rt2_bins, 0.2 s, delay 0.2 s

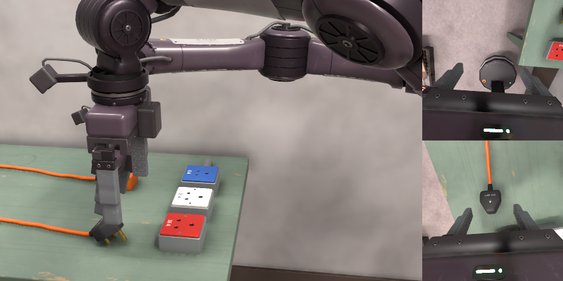R 686 -166 98, 21 -1 -98, -15 -99 -2, 78. L 556 118 284, 0 0 -100, 0 -100 0, 110. Camera 368 669 603, 13 -90 -40, -99 -14 -1

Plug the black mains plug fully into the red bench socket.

0 128 128 128 128 128 128 74 128 128 128 128 128 128 0
